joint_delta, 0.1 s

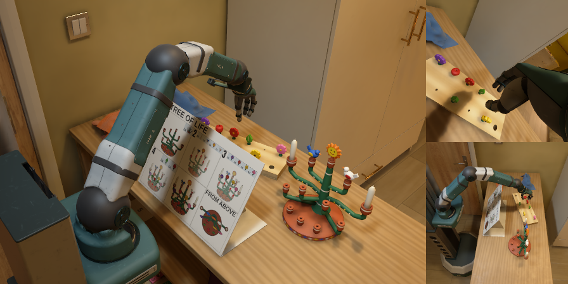R joints -18 41 81 24 1, 696 218 183, -5 0 -100, 96 28 -5, 33, tips 15 22 124, 21 70 125, 4 71 125. Torso joints 638. Base. Camera -211 -673 1015, 52 60 -60, 76 -65 1

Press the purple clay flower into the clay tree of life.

R460538463495525501t500500500i500499500m500500500 B500500500
